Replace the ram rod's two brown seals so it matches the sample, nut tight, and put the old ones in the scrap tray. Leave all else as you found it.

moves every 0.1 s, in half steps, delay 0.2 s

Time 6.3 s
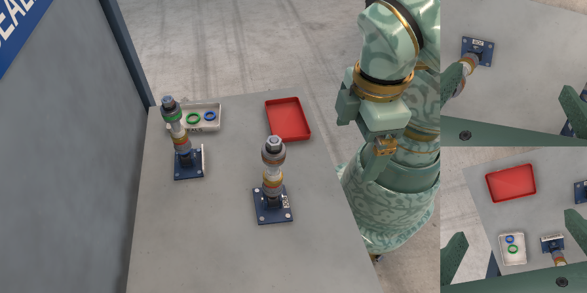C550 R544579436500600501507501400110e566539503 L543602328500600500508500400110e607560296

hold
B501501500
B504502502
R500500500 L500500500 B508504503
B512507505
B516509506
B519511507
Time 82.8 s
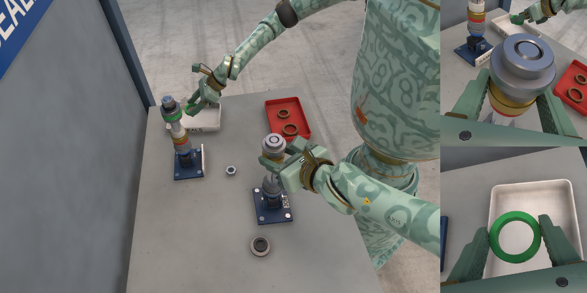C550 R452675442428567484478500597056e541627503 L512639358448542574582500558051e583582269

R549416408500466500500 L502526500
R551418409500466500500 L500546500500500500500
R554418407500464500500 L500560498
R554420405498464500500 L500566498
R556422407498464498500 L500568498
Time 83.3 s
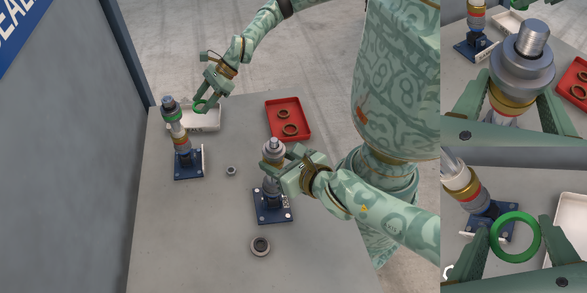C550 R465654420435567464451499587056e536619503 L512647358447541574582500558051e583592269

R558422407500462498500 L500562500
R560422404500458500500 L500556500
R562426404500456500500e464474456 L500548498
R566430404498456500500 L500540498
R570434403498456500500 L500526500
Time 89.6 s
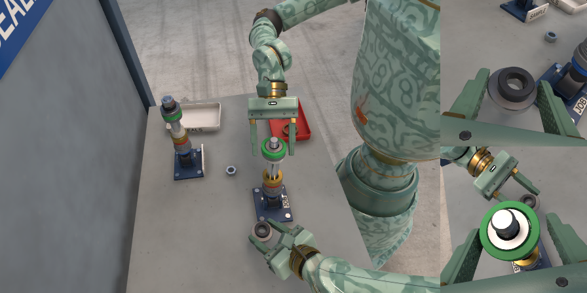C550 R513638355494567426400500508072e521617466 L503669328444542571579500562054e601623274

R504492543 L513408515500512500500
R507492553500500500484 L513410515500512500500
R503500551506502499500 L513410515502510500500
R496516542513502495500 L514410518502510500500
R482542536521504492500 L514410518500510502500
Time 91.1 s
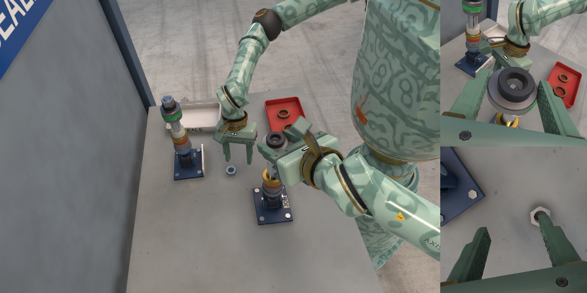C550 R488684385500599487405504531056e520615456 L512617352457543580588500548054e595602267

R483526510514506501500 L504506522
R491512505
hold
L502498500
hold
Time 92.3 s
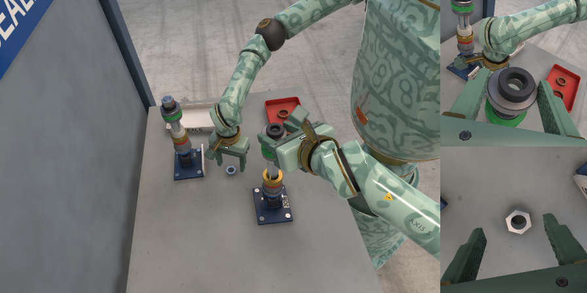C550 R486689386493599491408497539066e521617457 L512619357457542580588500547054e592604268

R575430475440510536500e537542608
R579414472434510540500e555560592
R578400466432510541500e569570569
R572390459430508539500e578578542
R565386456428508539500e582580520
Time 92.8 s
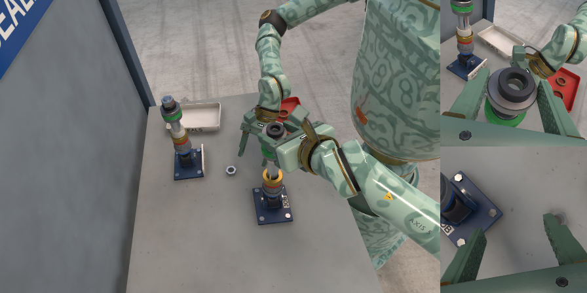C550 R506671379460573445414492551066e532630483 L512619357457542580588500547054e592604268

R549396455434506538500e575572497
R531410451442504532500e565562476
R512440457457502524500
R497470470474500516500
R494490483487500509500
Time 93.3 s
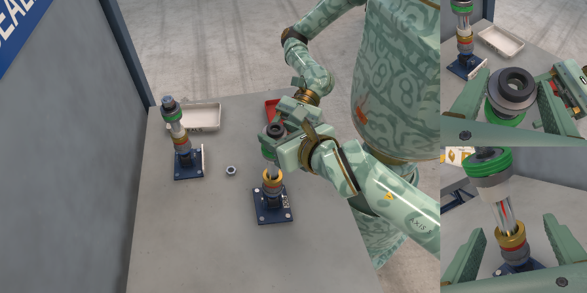C550 R520643367443515420419499558066e549647482 L512619357457543580588500547054e592604268

hold
hold
R500500500
hold
hold
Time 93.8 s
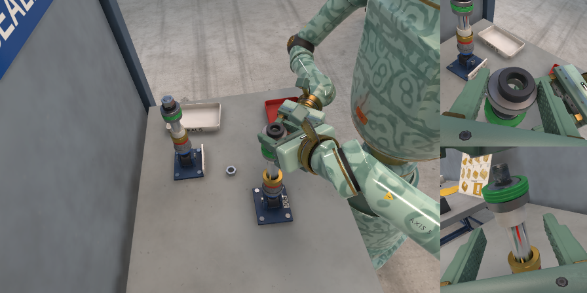C550 R519641363442505419419500558066e551648480 L512619357457543580588500547054e592604268

R491498487
R483496472498500500500
R478496462
R476498461
R484498474
R495498489500500500472
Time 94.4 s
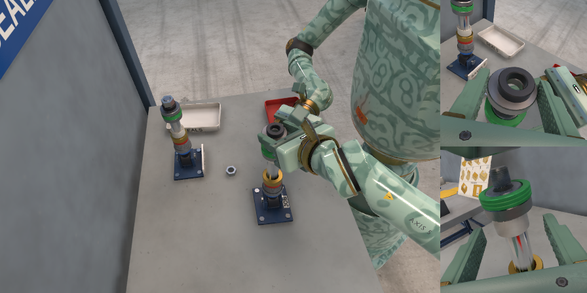C550 R515641357442505419419500558066e548648472 L512619357457543580588500548054e592604268

hold
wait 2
R500500500
R498498498500500500497
R497498494
R495498493
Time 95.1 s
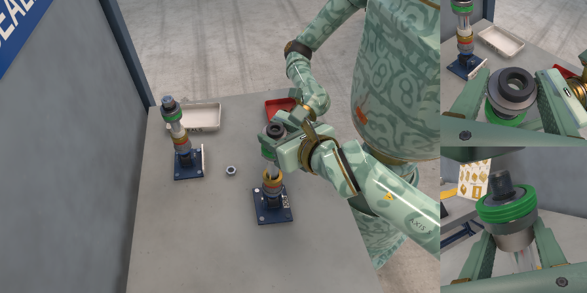C550 R513641354442505419419500558040e547648471 L512619357457543580588500547054e592604268

R498498496500500500500
R500502500
R500508500
R500516500
R500520500
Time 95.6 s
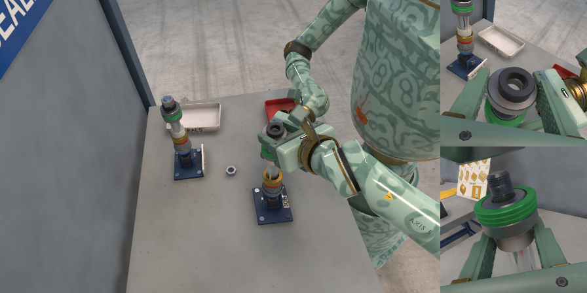C550 R513641353442505419419500558040e547648470 L512619357457543580588500547054e592604268

R500524500
R500532500
R500542500
R500550500
R500542500
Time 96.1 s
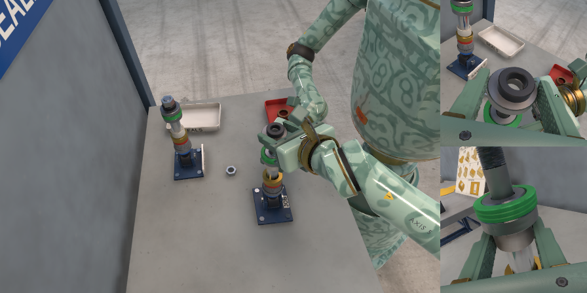C550 R512649353442505419419500558040e551650470 L512619357457543580588500547054e592604268

R500530502
R500518502
R502506500500500500523
hold
hold
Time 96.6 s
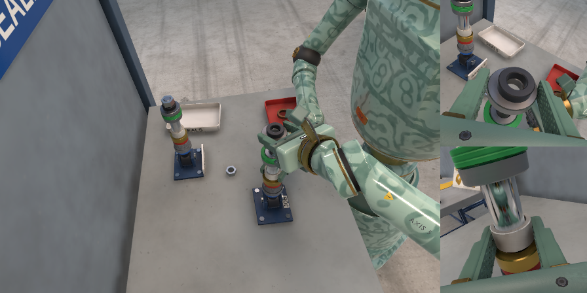C550 R512657353442505419419500558039e555653470 L512619357457543580588500547054e592604268

hold
R502498502
R507498511
R516496522
R528494537
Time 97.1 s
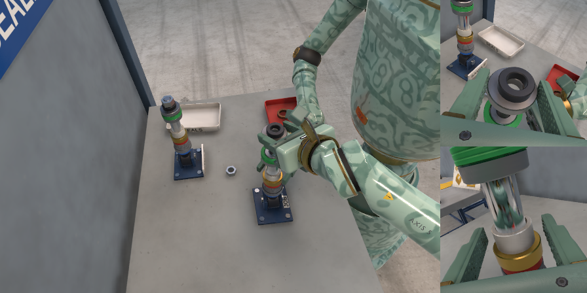C550 R513658354442505419419500558063e555653471 L512619357457542580588500547054e592604268

R533494548500500496494
R527506553502504478500
R513522554502506458500
R492542558502514436500
R472558561506522422500
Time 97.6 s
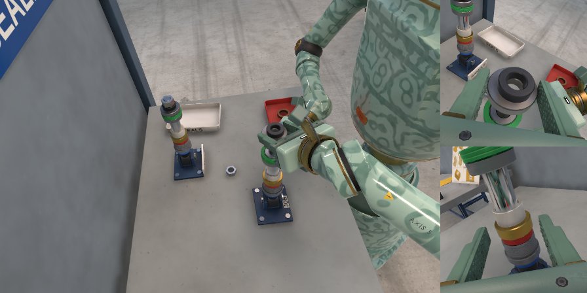C550 R519659367442516420421513560057e558651483 L512619357457542580588500547054e592604268

R460566556506528416500
R455566550506534416500
R450562539508540420500
R447556531512546423500
R445550525516550425500
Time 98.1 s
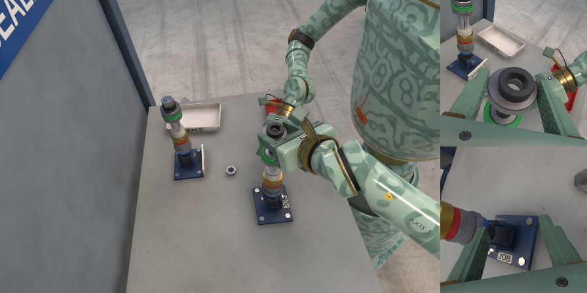C550 R506678382454567442478554581057e551646485 L512619357457543580588500548054e592604268

R446542517519554430500
R445536511523558434500
R447528507526560440500
R451520505529560451500
R457516504532556459500
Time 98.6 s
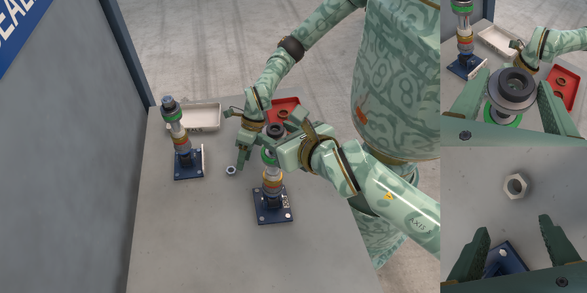C550 R491688386481595474547532583057e537641463 L512619357457543580588500548054e592604268

R471512509527546471500
R483508512520532482500
R491504511511516491500
R497500506504506498500
hold
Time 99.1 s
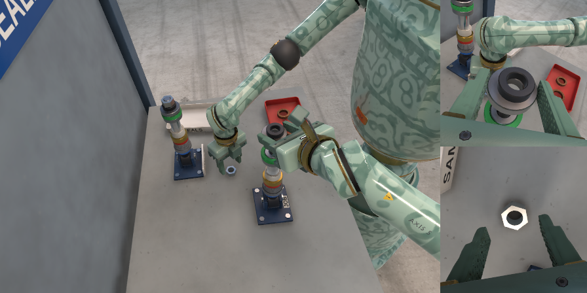C550 R484691388501600499578500562057e531630442 L512619357457543580588500547054e592604268

R502500500
R502502500 L502500500
R500514500 L500508502
R502526502 L500518502
R502534502 L500524502
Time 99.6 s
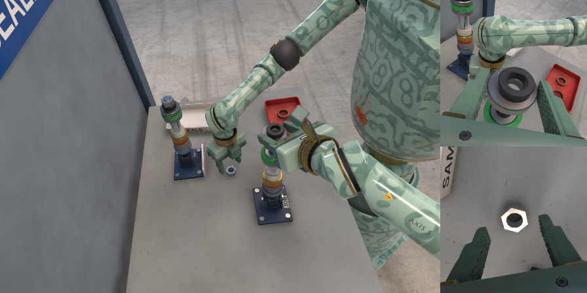C550 R484693388500600500579500562057e531630442 L512620357457543580588500547054e592605268

R502536502 L500526500502498500500
R502524500 L502530500
R500508500500500500460 L500534500
R500500500500500500460 L500534500
R500498500500500502460 L500530500
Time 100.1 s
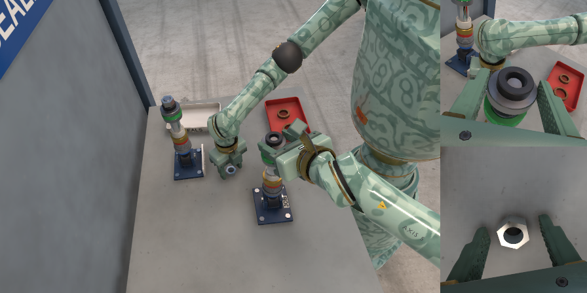C550 R484700388500600500578500562051e532631440 L512628358457542580588500548054e593608269

R500500500500500500490 L500518500
R500500500500500500490 L500508502500500500518
R502500500500500500490
hold
hold
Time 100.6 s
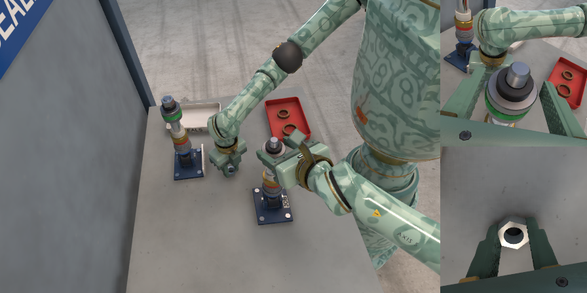C550 R484700388500600500578500562029e532631440 L512633358456542580588500548072e594610270

L502498498
L507498491
R500498500 L512498481
R500486500 L522496462
R500470500500498502500 L532494443
R500446496502488502500 L542494426
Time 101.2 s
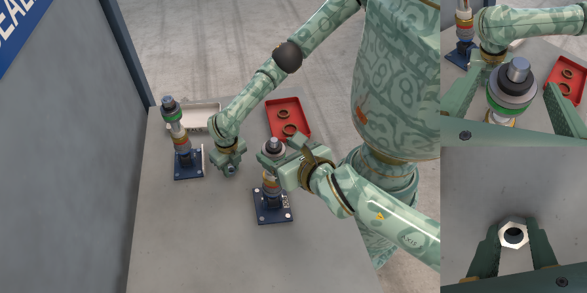C550 R484699388500600500578500562029e532631440 L514633355456542580588500548072e598607268

R503424490504474502500 L546496418
R504402480504464504500 L542496424
R505388472506458505500 L534496437
R505382466505454507500 L525496456
R508384463505454507500 L515496473
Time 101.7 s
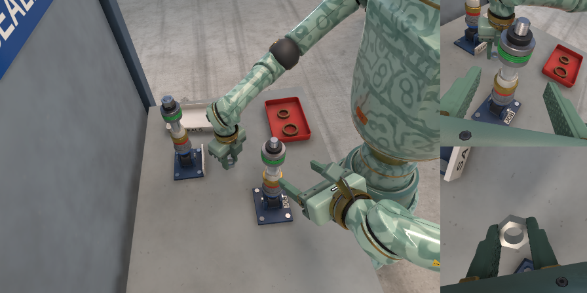C550 R484680385497600502563501577029e529626441 L525632334456542580588500548072e615589264

R512384461505452507500 L507498487
R514384457503452506500
R519386456501452506500e476430479
R525388456499450506500e473416489
R532392457500446502500e477406488
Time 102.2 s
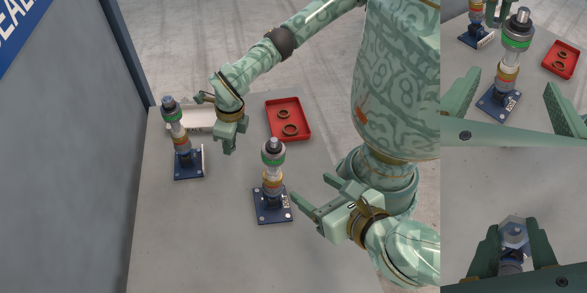C550 R488645373488599502519500598029e523611435 L528631329456542580588500548072e617585264

R543394454500442498500e488406483
R557412455501440494500e496418481
R568434461501442488500e502430480
R571466469504448484500e506454479
R569494477506456484500
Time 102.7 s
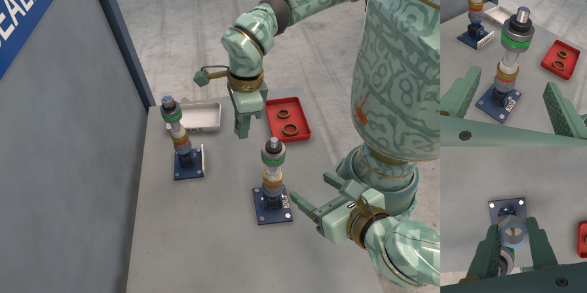C550 R501620361491600497465500594029e520588430 L528631329456542580588500548072e617585264

R552508481505470490500
R532510485503484494500
R517506492e503496494
hold
hold
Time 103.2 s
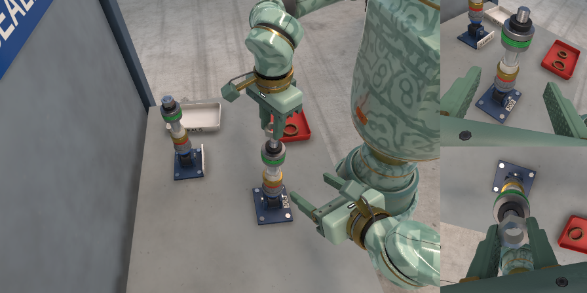C550 R513620356500600500443500582029e522586425 L528631329456542580588500548072e617585264

hold
R500508502
R500520502
R500528502
R500530500
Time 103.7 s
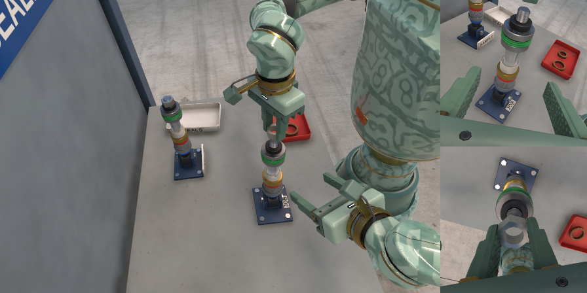C550 R513623356500600500443500582029e522587426 L528631329456542580588500548072e617585264

R500526500
R500520502500508502500
R500510502500546500500
R500504502500588498500
R500504502500606498500
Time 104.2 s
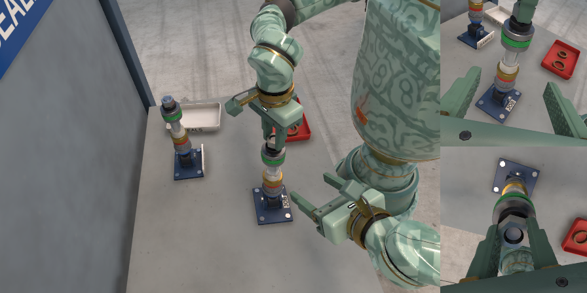C550 R513628356500600500456500590029e522590426 L528631329456542580588500548072e617585264

R500504500502610498500
R500504500502612498500e500474504
R500504500500612498500
R500504500500610496500
R500504500500610496500
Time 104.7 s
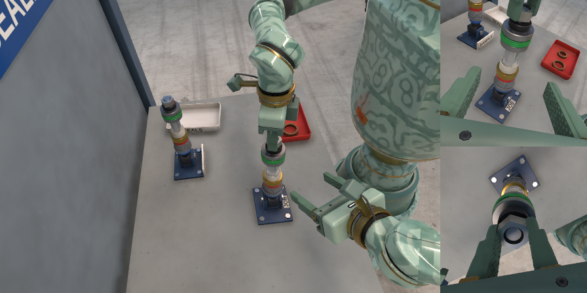C550 R513628356499600500546501589029e521581428 L528631329456542580588500548072e617585264

R500502500500612496500
R500502500500612496500
R500502498500610496500
R500502498500612496500
R500502498500612496500
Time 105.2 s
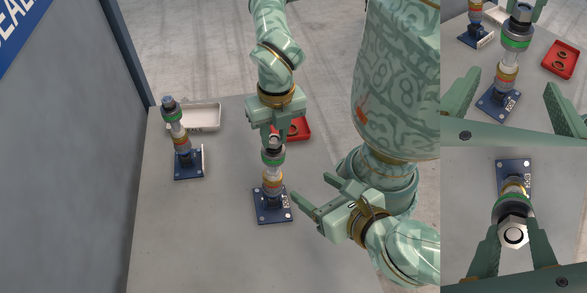C550 R513628357499600500600501505029e522571428 L528631329456542580588500548072e617585264

R500502498500610496500
R500502498500610496500
R500502498500610496500
R500502498500610496500e504492498
R500502498498612498500e498502500
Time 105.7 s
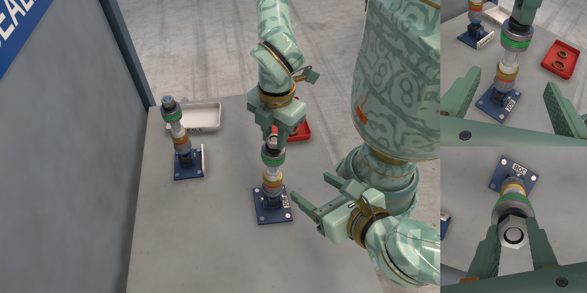C550 R513628357499600500554501416029e525562427 L528631329456542580588500548072e617585264

R500500498498612498500e498502498
R500500498498612496500
R500500498498610498500
R500500498498602498500
R500500498498564498500 L500500500
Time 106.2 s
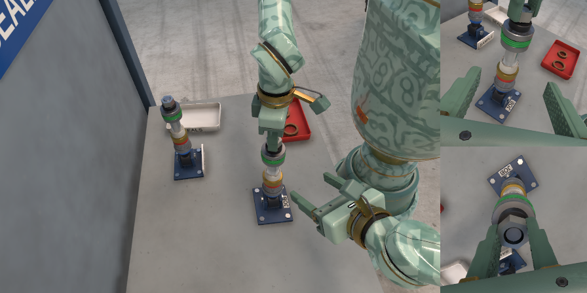C550 R513628357499600501444500417029e526559426 L528631329456542580588500548072e617585264

hold
hold
hold
R500500498498500500517
hold
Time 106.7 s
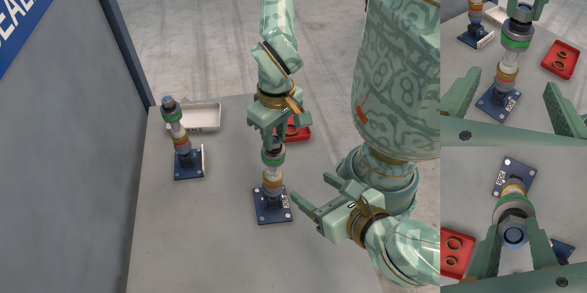C550 R513628357499600500423500436029e528557425 L528631329456542580588500548072e617585264

R500500500
R500500502500498498500
R502498502500472500500
R502498500500428502500
R500500500500396500500
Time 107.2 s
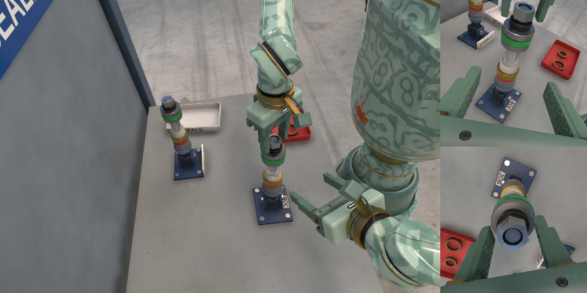C550 R513629356500600500425500434046e527557426 L528631329456542580588500548072e617585264

R500500502500388500500
R500500502498388502500
R500498500498386502500
R500498500500388502500
R500500502500388502500
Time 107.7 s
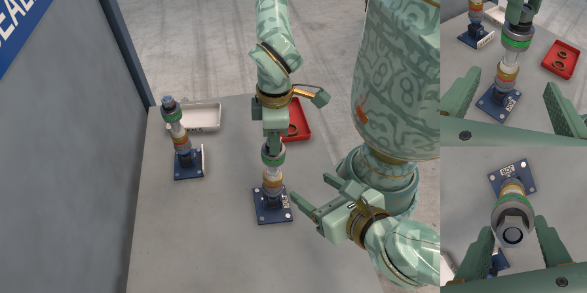C550 R513628356500600499525500403046e523568428 L528631329456542580588500548072e617585264

R502500500500388500500
R502500500500386500500
R500500502500386502500
R500500502500386502500
R502500500498388502500
